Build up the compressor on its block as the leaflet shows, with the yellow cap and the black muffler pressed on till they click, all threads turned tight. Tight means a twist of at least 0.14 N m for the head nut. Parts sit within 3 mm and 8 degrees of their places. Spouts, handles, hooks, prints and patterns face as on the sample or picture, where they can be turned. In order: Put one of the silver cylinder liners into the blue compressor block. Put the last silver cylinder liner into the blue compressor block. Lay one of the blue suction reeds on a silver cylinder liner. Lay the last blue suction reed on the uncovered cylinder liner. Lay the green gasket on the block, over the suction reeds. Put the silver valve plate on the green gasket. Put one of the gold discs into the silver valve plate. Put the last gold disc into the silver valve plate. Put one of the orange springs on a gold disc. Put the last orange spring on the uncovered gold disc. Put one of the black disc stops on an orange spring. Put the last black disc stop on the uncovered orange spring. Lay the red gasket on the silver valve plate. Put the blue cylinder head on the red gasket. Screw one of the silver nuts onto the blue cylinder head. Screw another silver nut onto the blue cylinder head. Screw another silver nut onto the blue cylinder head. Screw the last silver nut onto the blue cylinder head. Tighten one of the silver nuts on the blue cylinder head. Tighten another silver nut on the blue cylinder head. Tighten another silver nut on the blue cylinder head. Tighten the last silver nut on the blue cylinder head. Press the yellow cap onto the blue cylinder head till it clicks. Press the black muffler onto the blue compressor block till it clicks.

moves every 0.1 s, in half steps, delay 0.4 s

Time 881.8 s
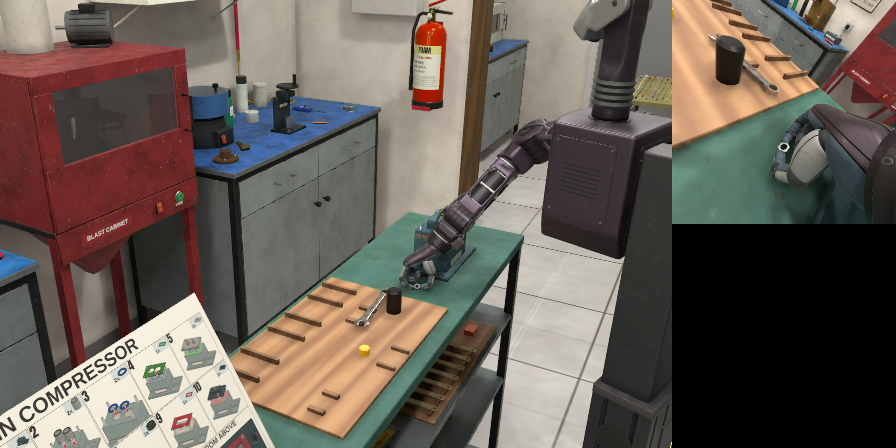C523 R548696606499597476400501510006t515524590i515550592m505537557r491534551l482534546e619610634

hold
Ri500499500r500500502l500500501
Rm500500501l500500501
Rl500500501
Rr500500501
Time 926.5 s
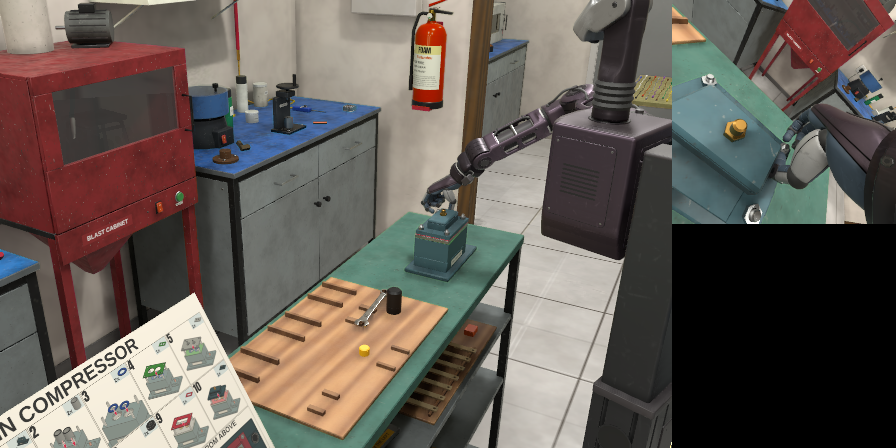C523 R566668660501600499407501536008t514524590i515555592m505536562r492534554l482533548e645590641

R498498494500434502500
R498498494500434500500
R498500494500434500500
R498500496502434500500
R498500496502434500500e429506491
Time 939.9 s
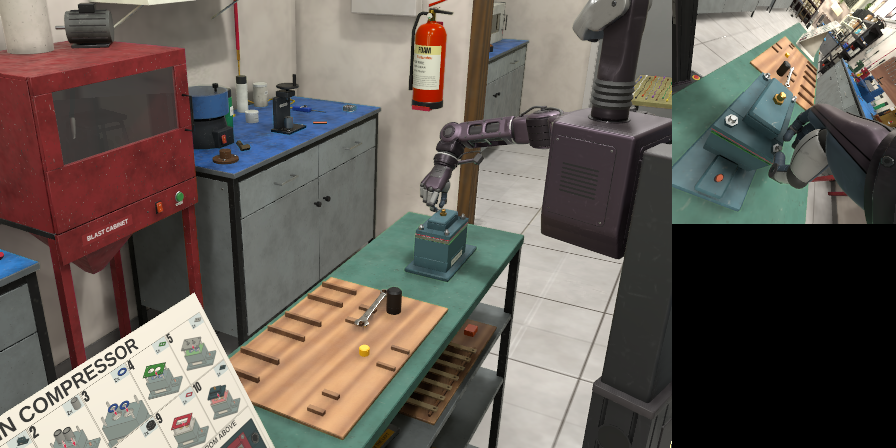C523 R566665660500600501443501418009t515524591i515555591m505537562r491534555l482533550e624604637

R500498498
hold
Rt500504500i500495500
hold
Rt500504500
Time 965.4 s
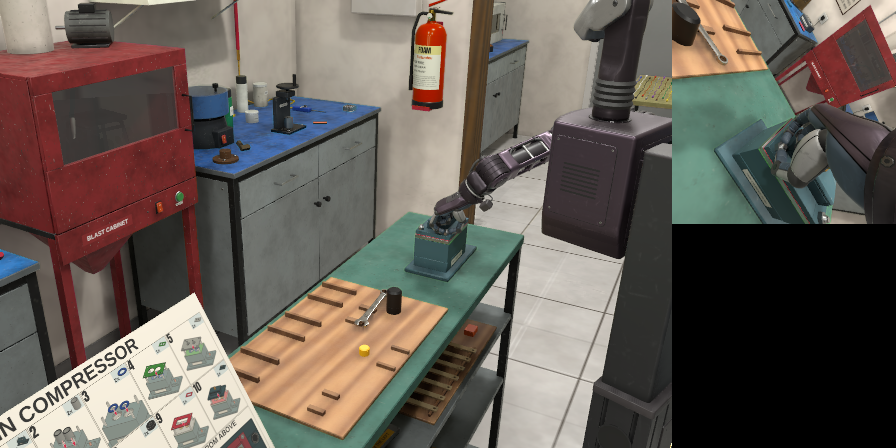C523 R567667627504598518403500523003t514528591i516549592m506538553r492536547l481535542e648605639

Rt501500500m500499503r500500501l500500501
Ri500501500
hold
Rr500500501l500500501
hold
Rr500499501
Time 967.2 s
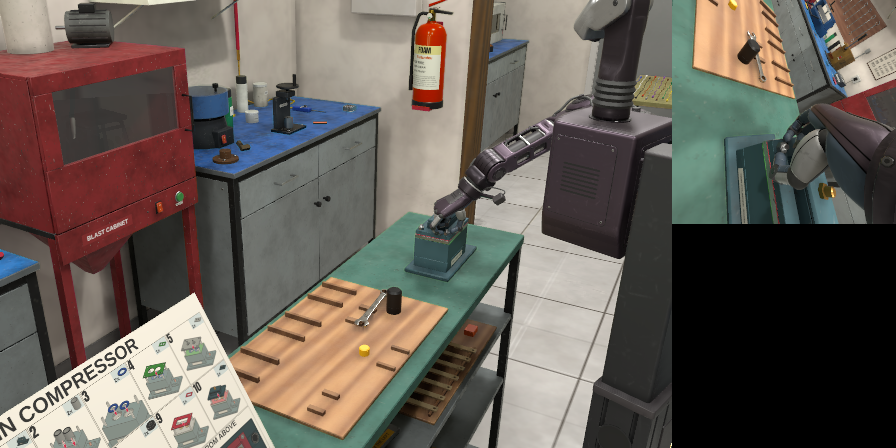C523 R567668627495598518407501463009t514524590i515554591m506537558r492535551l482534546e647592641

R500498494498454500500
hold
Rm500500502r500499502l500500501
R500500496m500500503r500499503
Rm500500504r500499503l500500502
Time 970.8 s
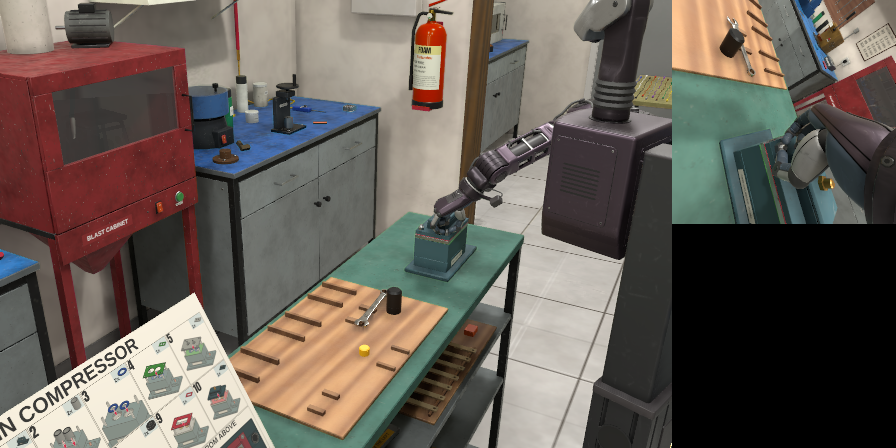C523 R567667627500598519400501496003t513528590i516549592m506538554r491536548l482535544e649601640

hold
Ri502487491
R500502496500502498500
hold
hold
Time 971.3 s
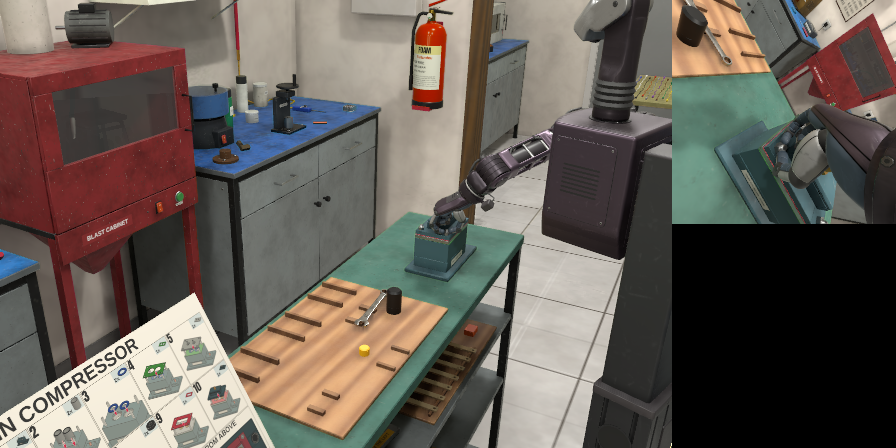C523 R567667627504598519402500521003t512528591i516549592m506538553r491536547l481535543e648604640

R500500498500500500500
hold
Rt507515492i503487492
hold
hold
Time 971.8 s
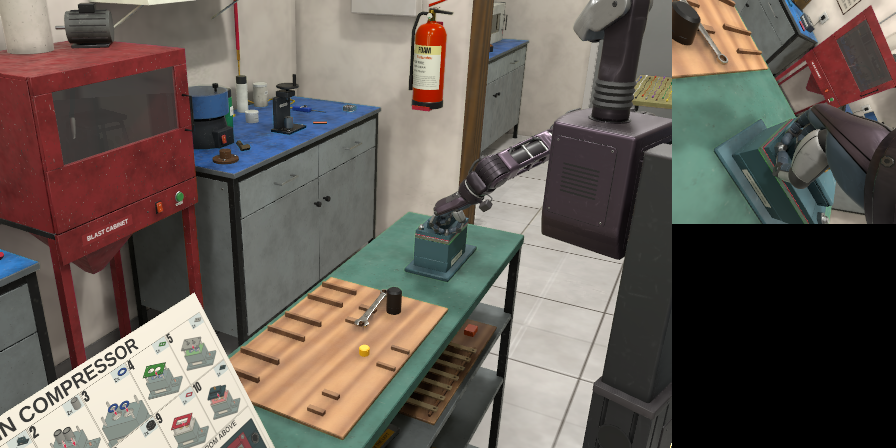C523 R567667627505598518403500523003t512528591i515549592m506538553r491536547l481535543e647605640

R500500496
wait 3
Rt503508496i501493496
Rt499500500i500499500
Rt500498500i500502500
Rt500495500i499504500
Ri499505500
hold
Rt501500500i500503500m500499504r500500502l500500502
Rm500500505r500498505l501498504
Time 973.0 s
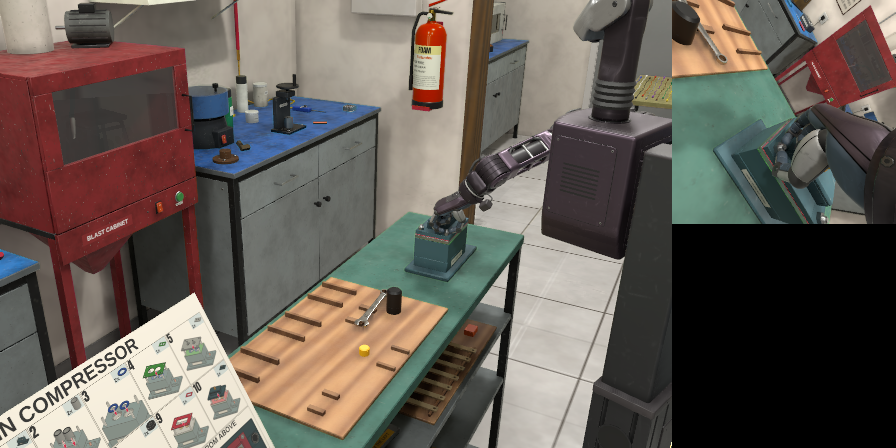C523 R567667627504598518403500523004t512526591i515550592m506538553r491536547l481535543e647605640

Rt501501500m500500505r500499503l500499503
Rm499500505r500498505l501499504
Rm499500505r500499504l501499503
hold
Rm500500502
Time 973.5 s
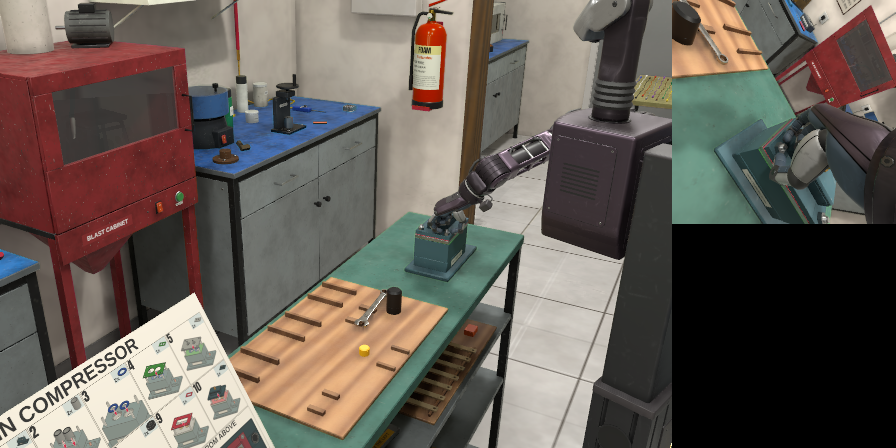C523 R567667627505598518403500523010t513523591i515555592m506537556r491536549l481535545e647605640

R498498498500496500500r500500501l500500501
R498500498500476500500m500500501
R500502496500454498500
R502502496500440498500
R500500496500436500500
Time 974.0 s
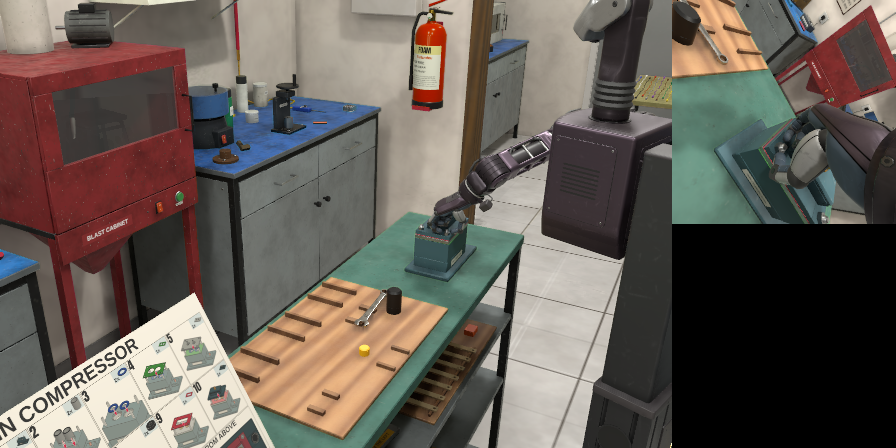C523 R567667627505598518403500523009t514524591i515555592m505537562r492534555l482533549e647605640

R500500496500436500500e494452506
R500500496500438500500
R498500498500440498500
R498500500500442498500e480482501
R498498500500442500500
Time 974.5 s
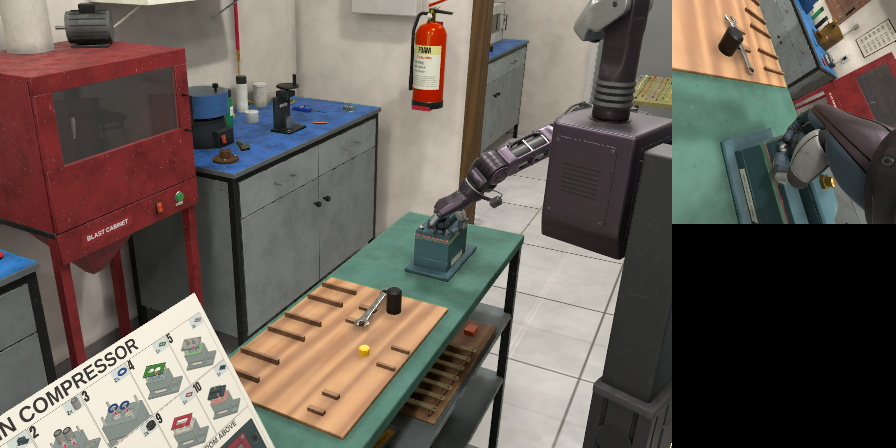C523 R567668627497598518402501480009t514524591i515555592m505537562r492534555l482533550e649597641

R502500496498438500500
R502498494500436500500
R500498494500436500500
R498498494500454502500
hold
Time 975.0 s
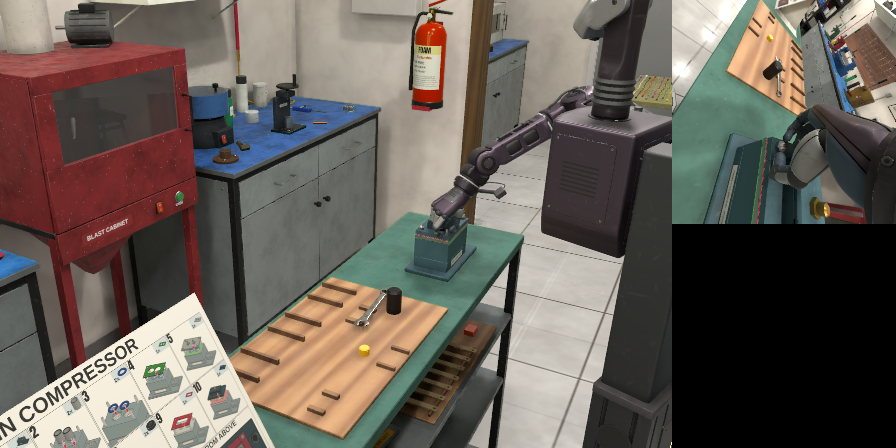C523 R566668627489598515424502435009t514524591i515555592m505537562r492534555l482533550e645594641

hold
hold
Rt500505500i500495500
hold
Ri500495500
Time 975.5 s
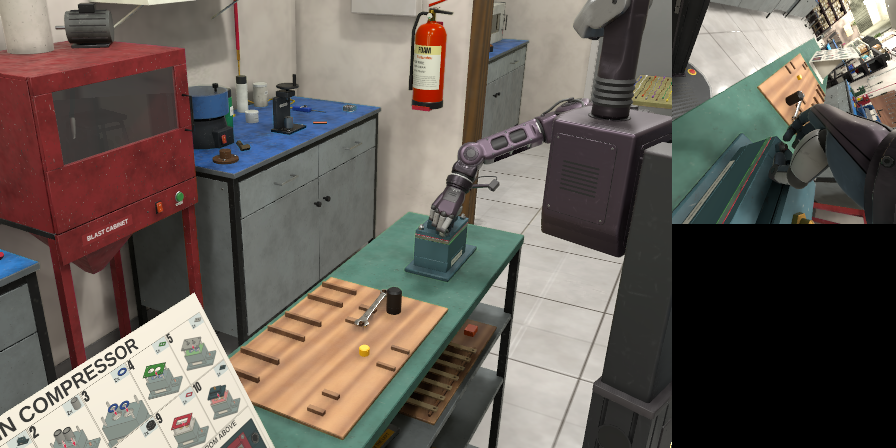C523 R566667626484598510452501412010t514524591i515555592m505537562r492534555l482533550e642598641

Rt500498499i500498499
Rt500503497i501495497m500500499r500500499l500500499
Rt501511493i502489493m500500497r500500498l500500498
Rt502517491i503485490l501500498
Rt501512494i502489493m500500497r500500498l501501498
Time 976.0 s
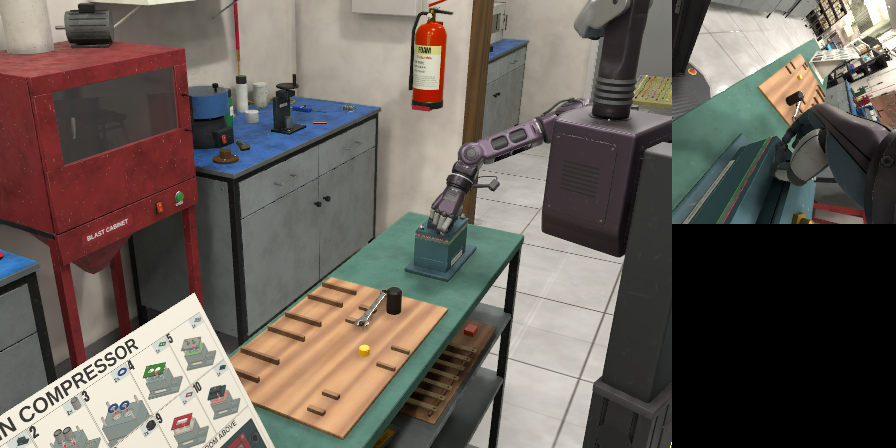C523 R566667626484598510452501412005t515526591i515551592m505537562r492534555l482533550e642598641

R500500498500504500500t501507497i502493496m500500497r500500498l501501498
R502500498500516498500t500505497r500500498
R500500498500528500500t501508496i498492496m500500497r500500498l500500498
R500500498500534500500i499492496r500500498l500500498
R498500500500536500500m500500498r500500498
R498500500500536500500m500500498r500500498l500500498
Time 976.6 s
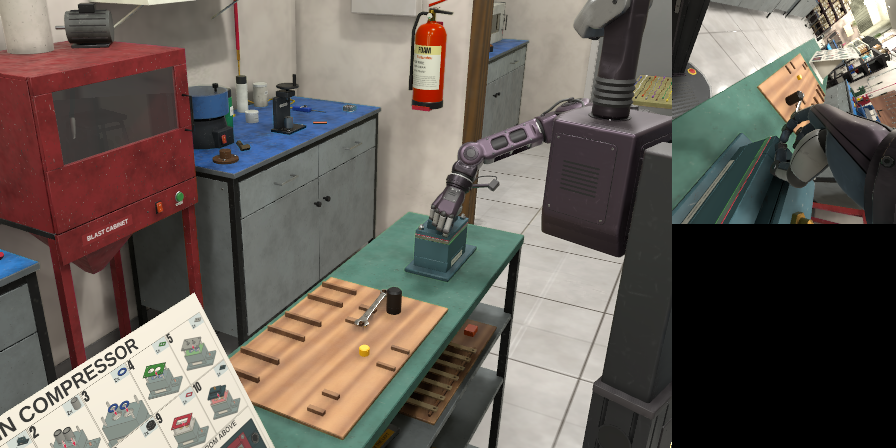C523 R566667626484598510451501413002t515528589i519549591m505537558r492534552l482534547e643598641

R500500500500534500500m500500498r500501498e504478502
R500500498500534500500l500501499
R500502498500534500500t503506497i501494497m500501498r500501499l500501499
R502502496500534500500t503509496i501492496r500501499
R502500496500534500500t504511495i502491495l500501499
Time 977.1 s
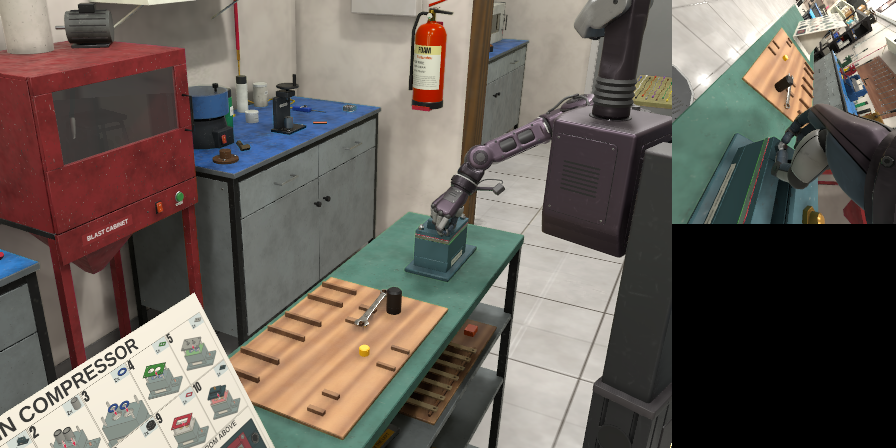C523 R566667627488598514428501431003t513527590i516550591m505537554r492534549l482534544e646594641

R502500494500534500500t504512494i502489494
R502500494500534500500t505514493i503488493r499501499
R502500494500534500500t505516491i503486491
R502500494500536500500
R502500494500536500500t506518490i504484491
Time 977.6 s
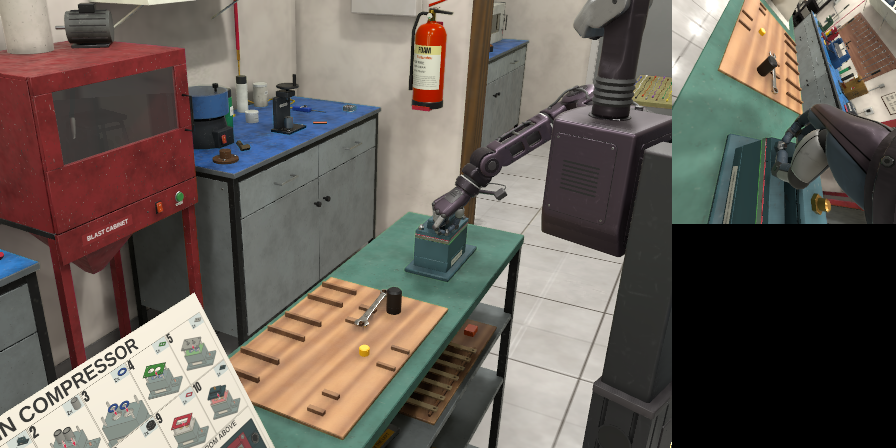C523 R566667627492598517411501455003t513528590i516549591m505538552r492535547l482535543e647591641

R502500494500534500500
R502502494500534498500
R502502494500536498500i503486491
R502502494500536500500t507516491i503487492
R502502494500536500500t507515492i503488493e494516498
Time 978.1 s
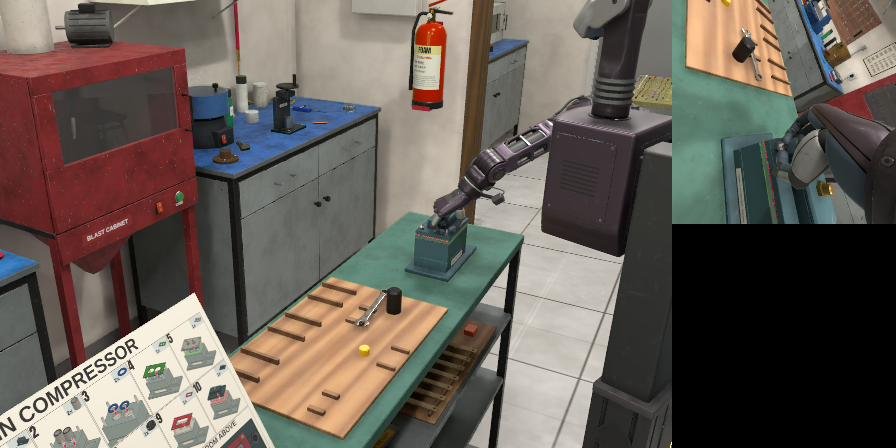C523 R566667627497598518401500483003t512528590i515548591m505538552r491536547l482535542e650598640

R502502494500534500500t507514492i502489493
R502502494500530500500i502489494
R501502492500518500500t507513493i502490494
Ri500489493
hold
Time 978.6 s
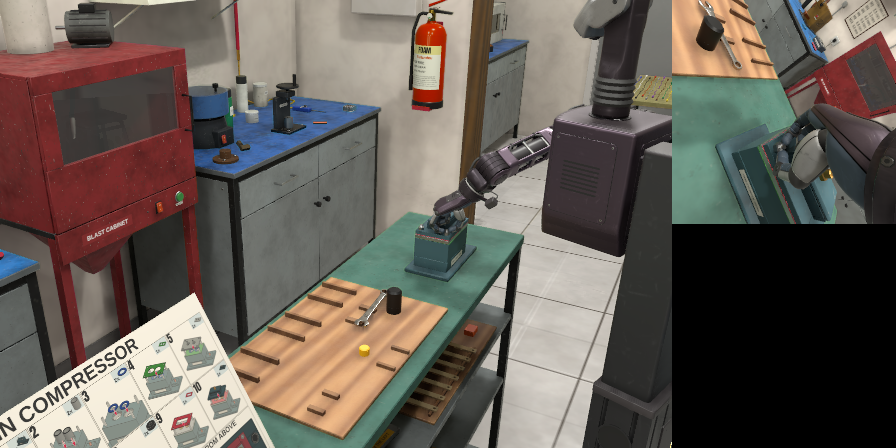C523 R567667628503598518401500513002t512528590i515548591m505538552r491536547l482535542e648603640

hold
R500498496500500500500t507513493i502490495
hold
hold
hold
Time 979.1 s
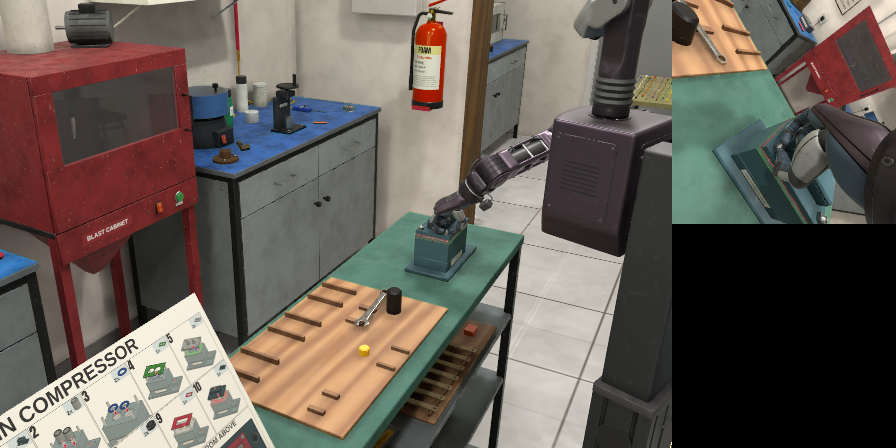C523 R567667628504598518403500523002t512528591i515548591m505538552r491536547l481535542e648604639

R500498496
hold
hold
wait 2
Rt503507496i501495497
Rt500501500i500499500
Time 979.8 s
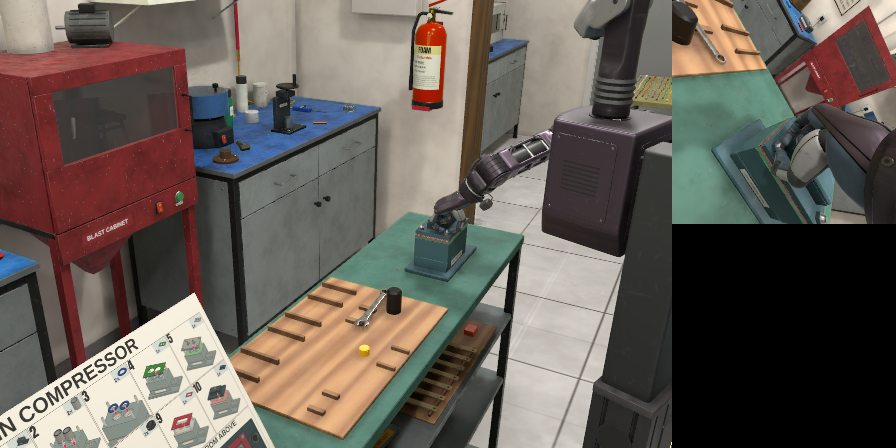C523 R567667628504598518403499523002t514528591i515548592m505538552r491536547l481535542e648604639

Rt500498500i500502500
Rt500496500i499504500
Rt500494501i499507500m500499502r500500501l500500501
Rt500496500m500499506r500499503l500499503
Rt500499500m500498506r501497504l501498505
Rt500501499m500499506r500498505l500499503
Rm500500505r500500503l501499504
Rr500500502l501499503
Rr500500502
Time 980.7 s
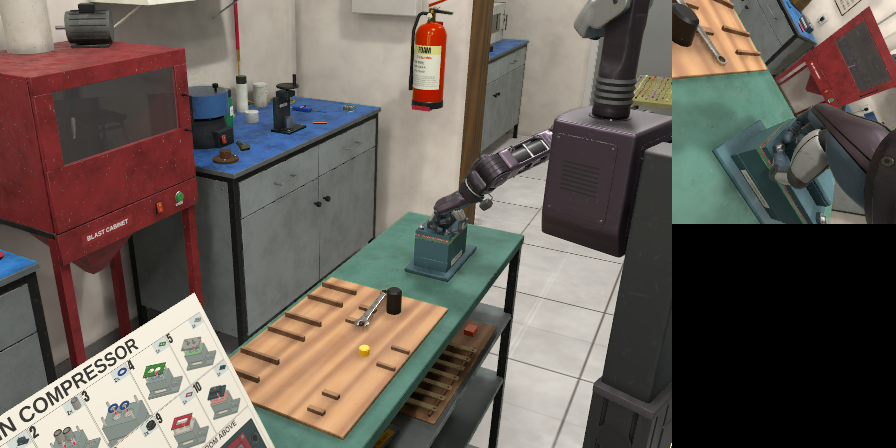C523 R567667628504598518403500523010t514523591i514554592m505537556r491535549l481535544e648604639

Rm500501502
Rm500501502r500500502l500500501
hold
R498488498500500498500m500501502
R498474498500498498500m500501502
R498472498500492498500m500500501
R500484496500486500500
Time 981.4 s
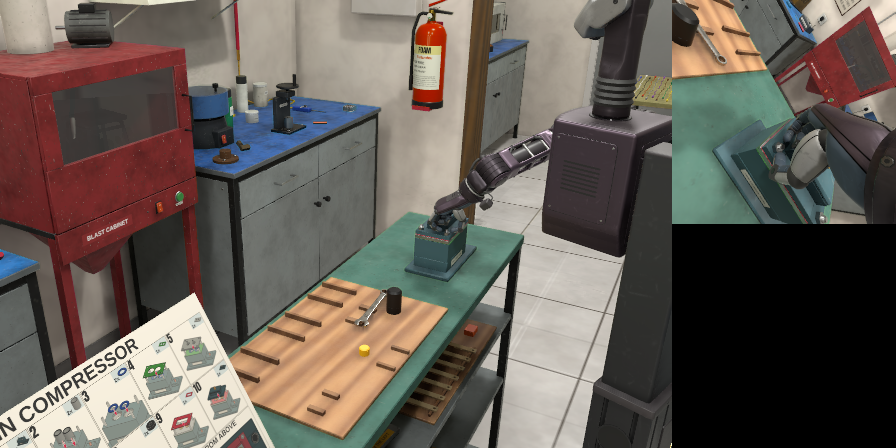C523 R567667628504598518403500523009t514524591i514555592m505536561r492534555l482533550e648604639

R500492496500482500500m500500499
R500496496500480500500m500500499
R500498498500480500500
R500498498500480500500
R500498498500480500500
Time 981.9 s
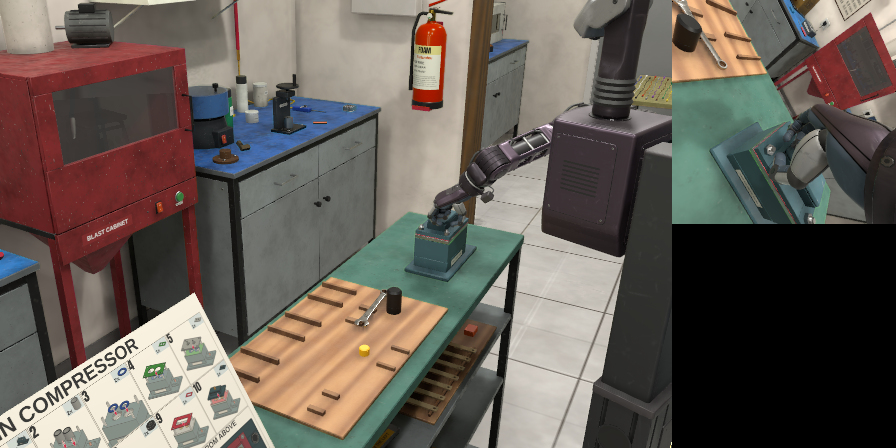C523 R567662627504598518401500517010t514524591i514555592m505537563r492534555l482533550e649601640

R500498496500480500500
R500498496500478500500
R498498498500474500500
R500498498500470500500e498476502
R500498496500466500500
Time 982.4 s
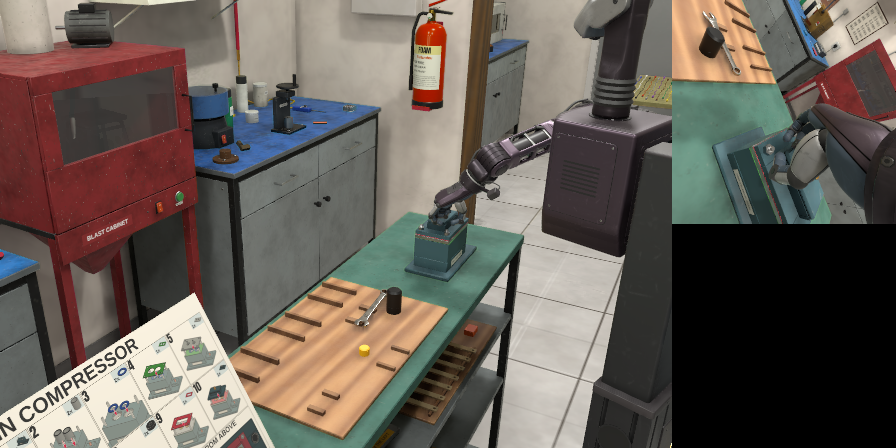C523 R567662627500598518400501499010t514524591i514555592m505537562r492534555l482533550e651598640

R500498496502466498500
R498498496500464498500
R498498496500464500500
R500496496500466500500
R500498496500468500500
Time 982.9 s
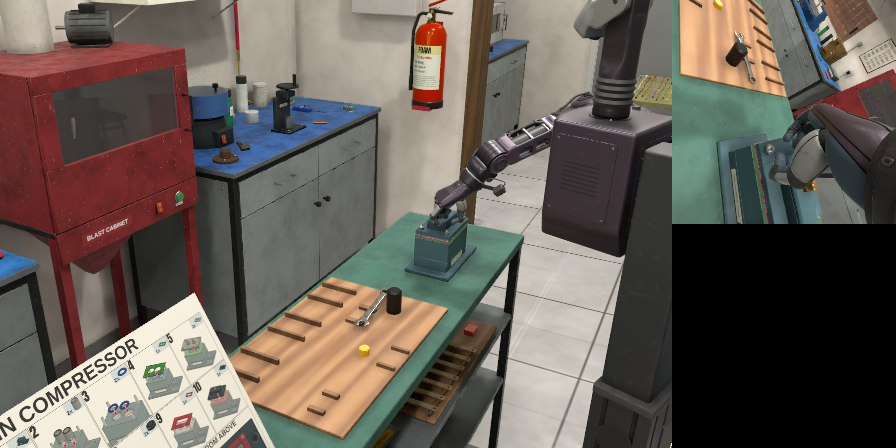C523 R567662627496598518403501474010t514524591i514555592m505537562r492534555l482533550e650593641

R500496496500468500500
R500498496500474500500
R500498496500482500500
hold
hold
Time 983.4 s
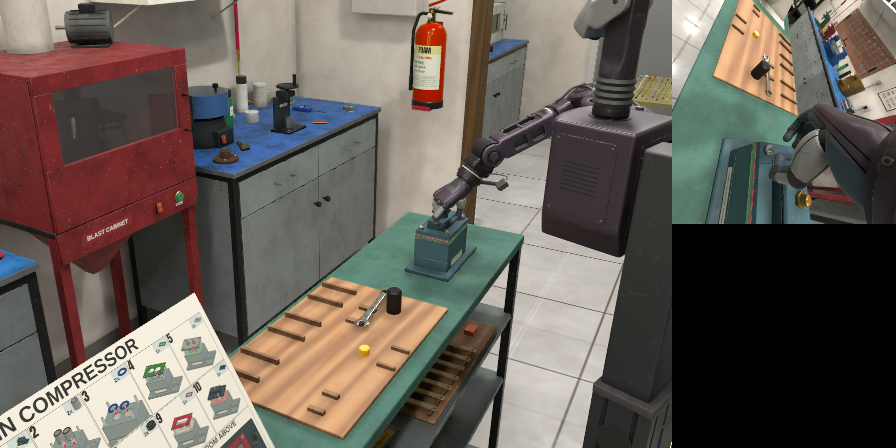C523 R566661627491598516415501448010t514524591i514555592m505537562r492534555l482533550e648590641

hold
hold
hold
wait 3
R500502498500508500500
R500504498500518500500e496490500
